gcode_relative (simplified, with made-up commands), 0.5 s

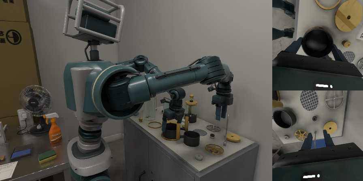R 609 -214 147, 0 0 -100, 100 6 0, 37. L 418 -50 67, 1 21 -98, 100 0 1, 97. Base. Camera -146 -695 487, 46 86 -23, 88 -48 -2

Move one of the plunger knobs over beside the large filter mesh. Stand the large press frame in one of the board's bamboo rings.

T2 G91 G1 X-0.4 Y1.0 Z-6.1 A0.0 B0.0 C0.0 S87.6
